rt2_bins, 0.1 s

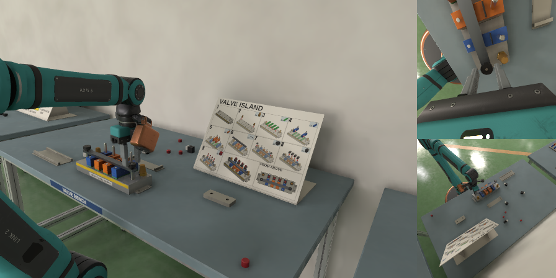R 326 -1 101, 0 -1 -100, 96 -29 0, 35. Camera -385 -568 469, 88 37 -31, 40 -92 4

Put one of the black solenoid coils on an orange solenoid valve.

0 133 131 135 128 128 139 173
